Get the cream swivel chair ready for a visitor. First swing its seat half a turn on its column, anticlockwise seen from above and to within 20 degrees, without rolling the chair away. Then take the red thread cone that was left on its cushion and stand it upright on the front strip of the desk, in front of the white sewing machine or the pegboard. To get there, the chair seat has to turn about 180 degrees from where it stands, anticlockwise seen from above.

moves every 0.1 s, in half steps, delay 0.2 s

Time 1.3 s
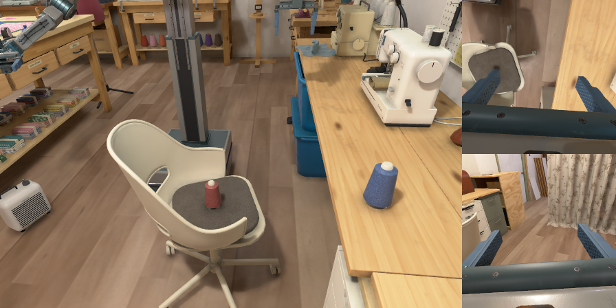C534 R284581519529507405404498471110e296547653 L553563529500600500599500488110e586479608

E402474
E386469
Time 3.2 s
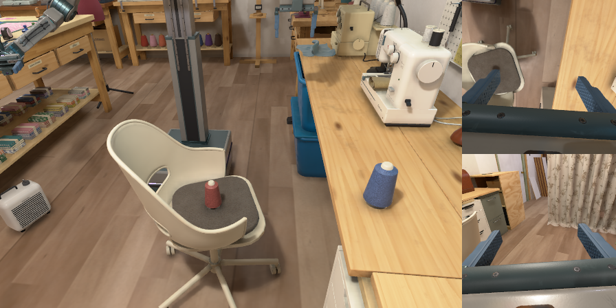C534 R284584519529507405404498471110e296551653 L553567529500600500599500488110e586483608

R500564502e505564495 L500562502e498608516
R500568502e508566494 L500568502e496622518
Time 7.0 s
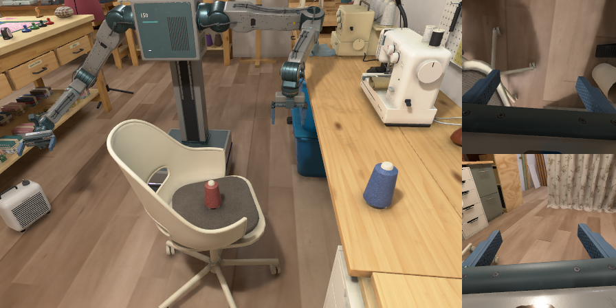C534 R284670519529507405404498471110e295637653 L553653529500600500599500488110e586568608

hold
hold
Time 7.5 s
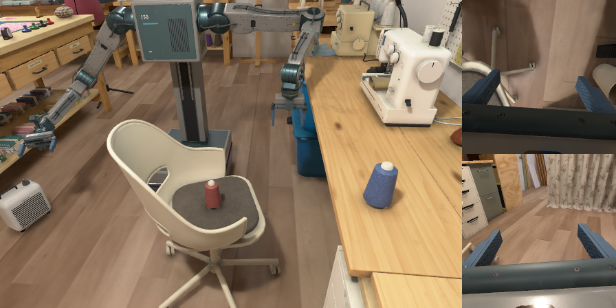C534 R284671519529507405404498471110e296637653 L553654530500600500599500488110e586568608

L490494500497502503460e501494496
L472490496496504509460e500496500
L440484492492506519500e499520506
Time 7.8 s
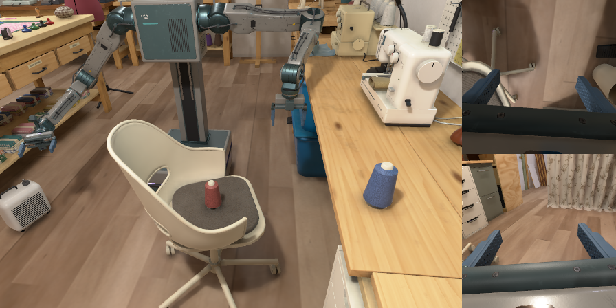C534 R284671519529507405404498471110e296637653 L553654530500600500599500488110e586569608

L404478490489510528500e495578519
L372474487486512536460
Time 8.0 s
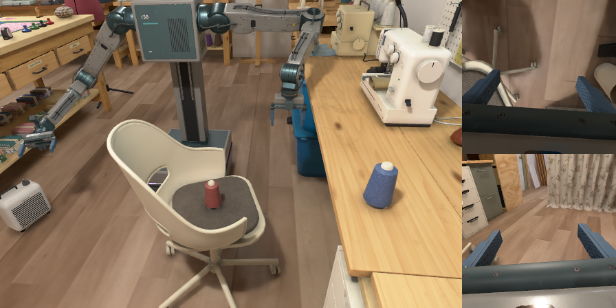C534 R284671519529507405404498471110e296637653 L551653529498600499599502486103e586569608

L351470486484514542460
L342468484484514542460
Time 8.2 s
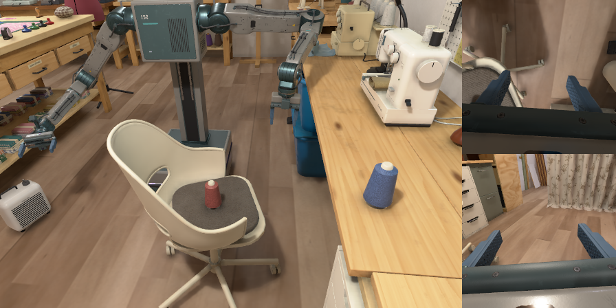C534 R284671519529507405404498471110e296637653 L543651528490599496598510484069e586577610

L338466483484514542464
L338466481484514542500
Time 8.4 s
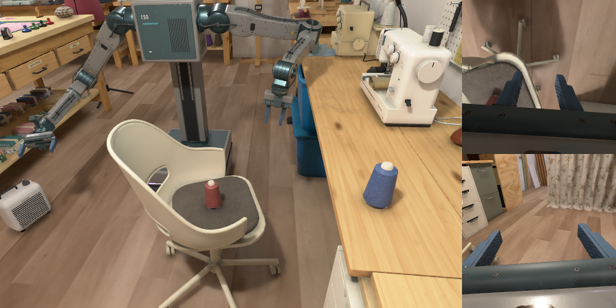C534 R284671519529507405404498471110e296637653 L531649527478597493596520480026e583590611

L340468481484514542500
L341468479485516540500
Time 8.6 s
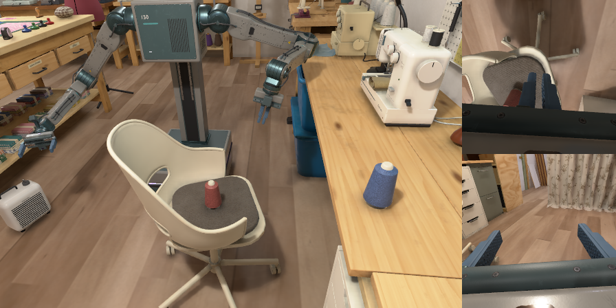C534 R284671519529507405404498471110e296637653 L518647525467594490592530475000e578605610

L342468482485516538500
L342468480486516536500
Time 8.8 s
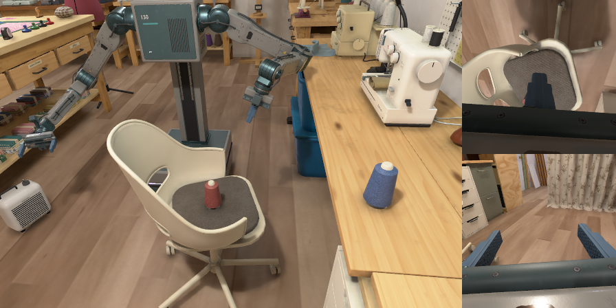C534 R284671519529507405404498471110e296637653 L505644524456589487587539470000e570618607

L344468480488518534500
L346468481488518532500
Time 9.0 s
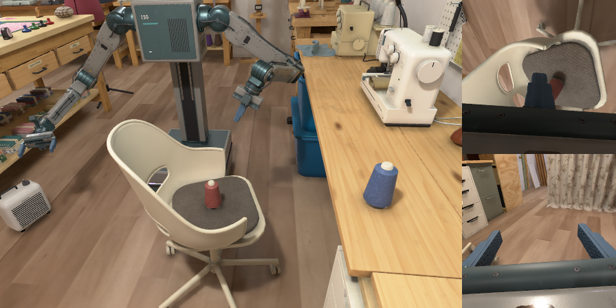C534 R284671519529507405404498471110e296637653 L493642522447584486581546464000e560631603

L346468481489518530500
L346468481489516528500
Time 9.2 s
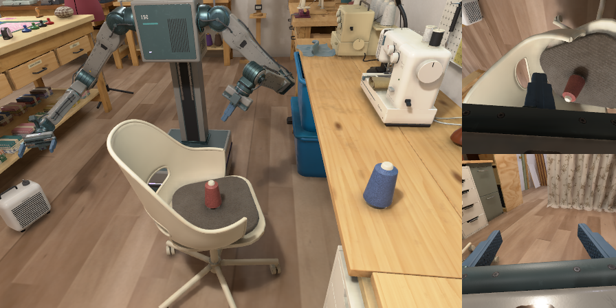C534 R284671519529507405404498471110e296637653 L480640520439578486575552459000e547641598

L348468481492516527500
L348468481492518525500
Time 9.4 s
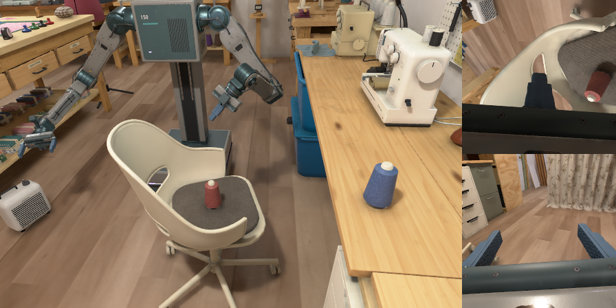C534 R284671519529507405404498471110e296637653 L468637519432572487568557454000e532650594

L350470482492518525500
L350470482491518522500
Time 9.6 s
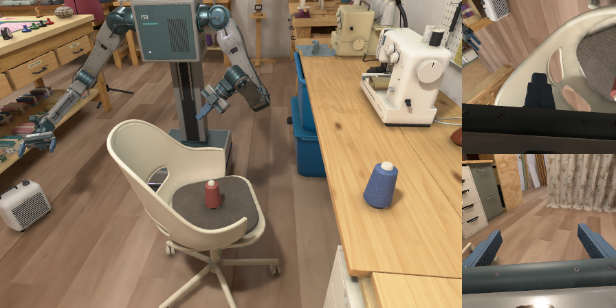C534 R283671519529507405404498471110e296637653 L456635517426566489562560450000e516655590

L350472482492518519500
L353472480490520516500
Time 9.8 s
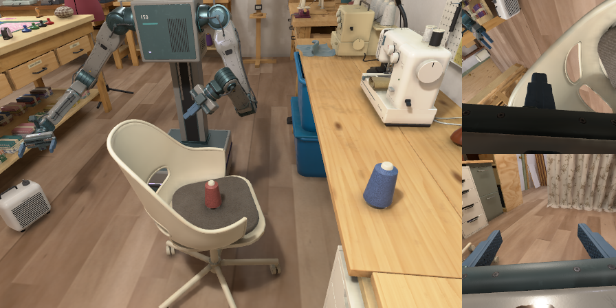C534 R283671519529507405404498471110e296637653 L443633515421561491555563445000e500658587

L355476479489522514500
L372482478487524511500
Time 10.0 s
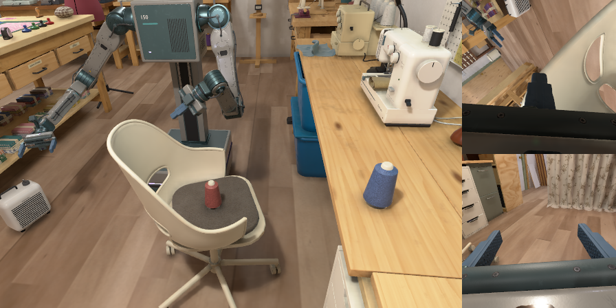C534 R283671519529507405404498471110e296637653 L431631514418557494549564441000e484658584

L392490477486524509500
L423504470488520507500
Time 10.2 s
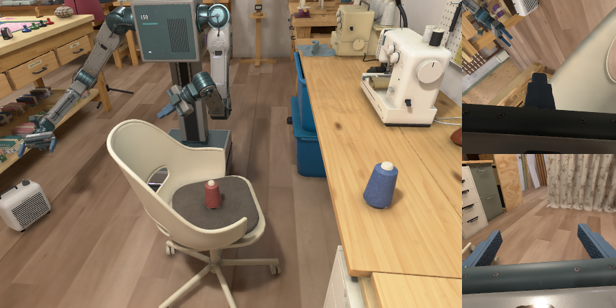C534 R283671519529507405404498471110e296637653 L420629512415553498542564436000e470656582

L450518460491512504500
L467526447
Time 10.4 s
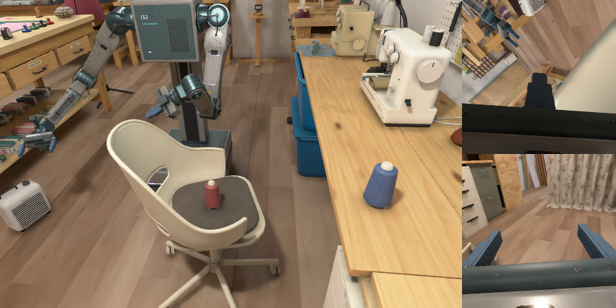C534 R283671519529507405404498471110e296637653 L411629510414551502536563431000e463654581

L470524436
L464514418500492500500
